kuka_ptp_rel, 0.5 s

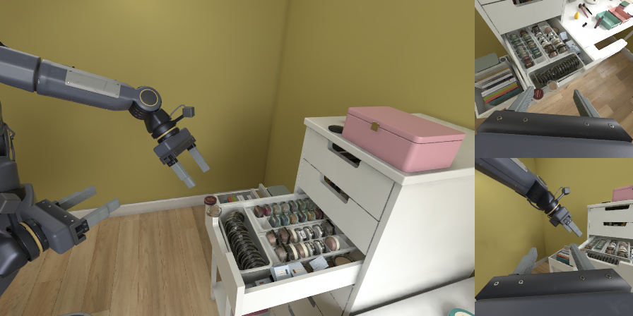R joints 85 63 74 148 134 26 -51, 394 -120 1055, 74 67 4, 67 -74 0, 68. L joints -62 64 -71 85 78 47 116, 613 -41 1042, 53 -37 -77, -57 -82 0, 80. Torso joints 529. Camera 507 -631 1393, 30 84 -45, 95 -31 7

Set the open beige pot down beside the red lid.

R: PTP_REL {A1 0.18, A2 0.30, A3 -0.14, A4 -0.08, A5 -0.35, A6 -0.22, A7 0.00}
L: PTP_REL {A1 -1.81, A2 -2.18, A3 -1.75, A4 1.56, A5 -1.88, A6 1.15, A7 0.53}
